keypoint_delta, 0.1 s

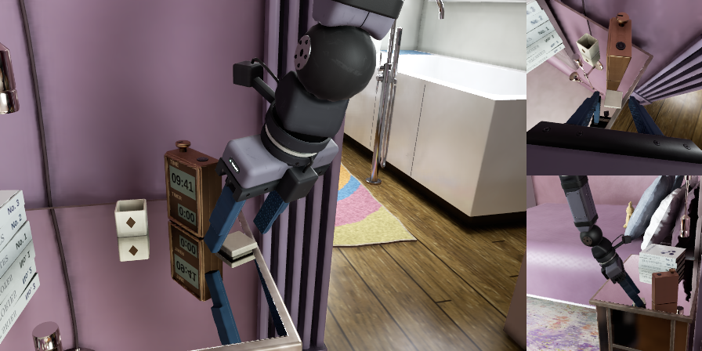R -24 280 513, -33 85 40, 77 -1 64, 70. Camera 310, 1 37 93, 100 -3 0

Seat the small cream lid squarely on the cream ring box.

R499507502499500500499500500
